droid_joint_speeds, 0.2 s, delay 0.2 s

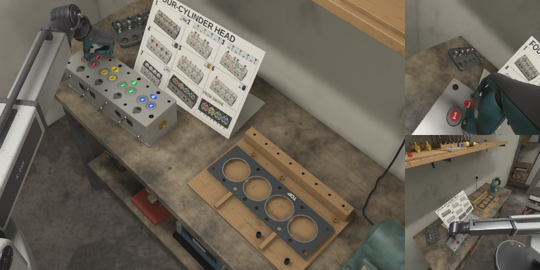R joints -53 88 227 -18 -66 43, 544 602 114, -16 -3 -99, 95 25 -16, 8, tips 17 28 104, 18 67 105, 7 37 86, -9 32 78, -19 32 71. Torso joints 708. Base. Camera 266 -555 1274, 29 51 -81, 87 -50 0

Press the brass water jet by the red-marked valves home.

[0.00, -0.06, 0.005, -0.01, 0.05, 0.02, 0.91, 0.000, 0.000, 0.000, 0.000, 0.000, 0.000, 0.000, 0.000, 0.000, 0.000, 0.000, 0.000, 0.000, 0.000, 0.000, -0.001, 0.000, 0.000, 0.00]
